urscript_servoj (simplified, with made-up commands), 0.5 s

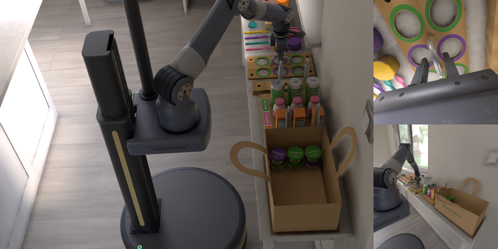R joints -44 64 59 0 57 45, 480 401 45, 0 -1 -100, -2 -100 1, 33. Torso joints 497. Base. Camera 257 -1338 1468, -9 69 -72, 99 2 -11
servoj([-0.7637, 1.1155, 1.0277, -0.0054, 1.0007, 0.7902])
rq_move(179)
set_torso([0.497])
set_base([0.000, 0.000, 0.0000])

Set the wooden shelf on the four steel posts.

servoj([-0.7632, 1.1173, 1.0235, -0.0061, 1.0065, 0.7901])
rq_move(240)
